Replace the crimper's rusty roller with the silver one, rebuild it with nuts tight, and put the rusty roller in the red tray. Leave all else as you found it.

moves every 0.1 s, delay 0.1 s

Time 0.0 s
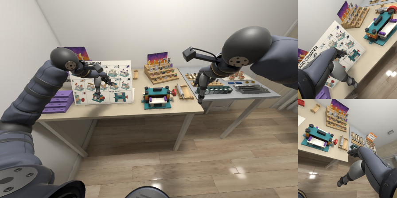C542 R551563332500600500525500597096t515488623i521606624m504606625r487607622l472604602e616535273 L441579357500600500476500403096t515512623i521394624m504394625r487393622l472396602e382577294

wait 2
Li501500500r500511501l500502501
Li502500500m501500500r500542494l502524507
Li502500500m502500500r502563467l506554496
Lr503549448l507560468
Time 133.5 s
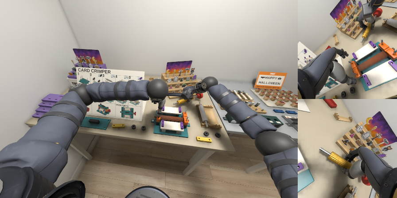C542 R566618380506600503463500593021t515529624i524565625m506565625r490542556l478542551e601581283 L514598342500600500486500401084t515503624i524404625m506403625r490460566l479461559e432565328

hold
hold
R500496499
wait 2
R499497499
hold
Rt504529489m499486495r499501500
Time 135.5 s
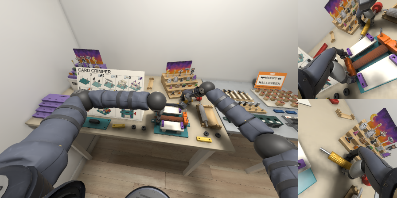C542 R566625380508600504463500593028t515526624i524569625m507569625r490543556l478542551e601584282 L514612342500600500486500401073t515497624i524409625m506409625r490460566l479461559e430571327

Rt500493500i500505500r500500504l500499503 Lt500495500i500505500m500505500
Rt500496500r500499504 Lt500499500i499500500m500505500
Rr501497504l501499505 Lt500494500i500502500m500502500
Rm499500500r501497504 Lt500484500i500507500m500506500r500500497l500500498
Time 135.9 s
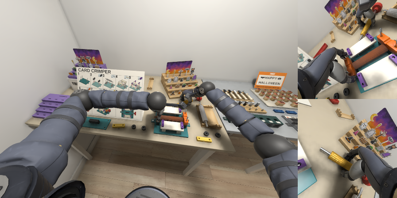C542 R566625380508600504463500593040t515519624i524574625m507575626r490541561l478540555e601584282 L514612342500600500486500401069t515496624i523411625m506412625r490460566l479461559e430571327

Rr500498504l500500503 Lt501475499i499511500m500510499
Rr500500502l500500502 Lt501476498i499512500m500512498r500500497l501500497
Rr500500502 L500496500t501476498i499513500m500513498r500500497
Rr500501501 L500491500l501499498
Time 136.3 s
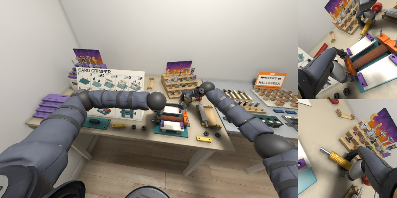C542 R566625380508600503463500593040t515519624i524574625m506575626r490539565l478540558e601584282 L514611342500600500486500401066t515494625i524412625m506412625r490460562l479461556e430571327

Rr500501501l501499501 L500485500r500500497l500500498
Rr500501501 L500480500l500500498
L500478500r500499497l500500498
L500478499
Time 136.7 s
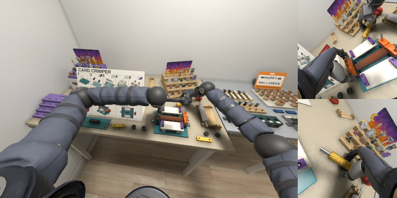C542 R566625380508600503463500593040t515519624i524574625m506575626r490540566l479539559e601584282 L514603342500600500486500401066t515494625i524412625m506412625r490460559l479460554e431567328

L500478499r500499498l500499498
L500478500
L500478502t502476497r500499498e501484502
L501478504e501479502
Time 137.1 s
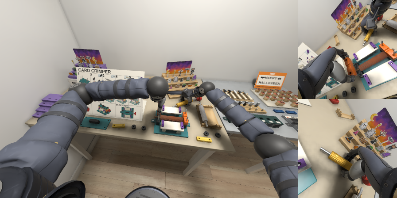C542 R566625380508600503463500593040t515519624i524574625m506575626r490540566l479539559e601584282 L514594342500600500486500401066t515494625i524412625m506412625r490459557l478459552e432562329

R500493500 L502484515e500477501
R500483500 L504493529r500498499l500499499e500485501
R500471500e503487504 L506498543e503495501
R500463500e501490502 L508499553e508500501
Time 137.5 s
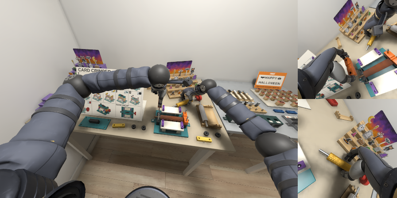C542 R566618380508600503463500593040t515519624i524574625m506575626r490540566l479539559e602580283 L516589354499600500486499401066t515494624i524412625m506412625r490457556l478458551e433555329

R500457500e502478506 L509499558e513503503
R499460498t500499500i499502500m500501500 L508501559
R497461490500504500500t500490500i499510500m500509500 L508505556
R493469477499508501500t500482500i500518500m500518500 L507512551
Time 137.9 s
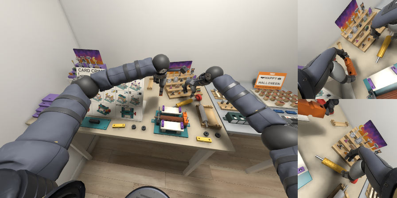C542 R565600378508600503465499594046t515517625i524577625m506577626r490540566l479539559e604573284 L520590379499600499486499401066t515494624i524412625m506412625r490457556l478458551e440557330

R488480464499513502500t500481500i500519500m500519500 L505525536
R484492452499517503500 L503539517
R482499445499518503500 L501547505
R481500444499519503500 L500547501e497521497
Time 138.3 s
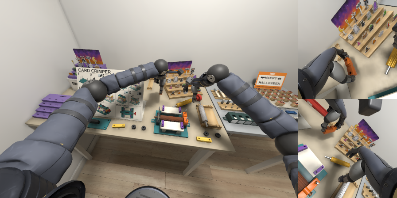C542 R559595359505600502487499599083t515498625i524596626m506596626r490540566l479539559e611575278 L521605389499600499486499401066t515494624i524412625m506412625r490457556l478458551e445564330

R482501448499518503500t500499500e508506490 L500538500
R484501453499516503500e505503494 L499527500
R489505466499512502500 L500515499
R493510480499507501500 L500506499
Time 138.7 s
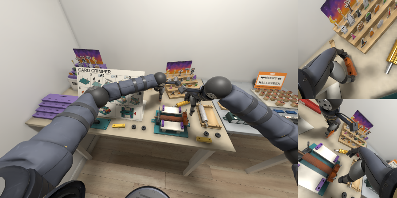C542 R552595339501600501511498599084t515497625i524596626m506596626r490540566l479539559e614577274 L521618389500600500486500401066t515494624i524412625m506412625r490457556l478458551e445569329

R497509491
R499505497
R500501500499500500500
R499500500
